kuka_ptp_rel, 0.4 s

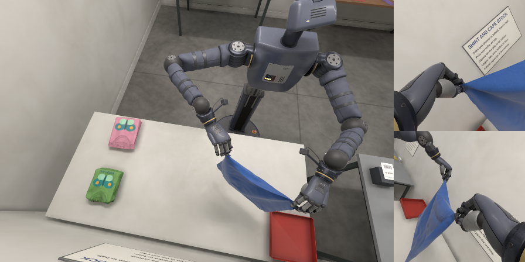R joints 84 72 -74 112 93 -31 -1, 576 -217 555, 40 34 -85, 65 55 53, 0, tips 15 46 122, 21 54 125, 4 55 124, -12 51 122, -28 53 109. L joints 75 26 -56 79 46 -48 24, 749 66 555, 48 -23 -85, -76 37 -53, 0, tips 15 -42 125, 23 -53 126, 4 -50 125, -12 -47 122, -28 -49 109. Torso joints 899. Base. Camera 843 -304 1298, -41 -7 -91, -17 99 1

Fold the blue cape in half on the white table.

R: PTP_REL {A1 0.76, A2 0.82, A3 1.50, A4 6.97, A5 0.58, A6 -2.23, A7 1.57}
L: PTP_REL {A1 0.81, A2 2.40, A3 0.54, A4 0.70, A5 7.33, A6 -0.08, A7 -6.25}
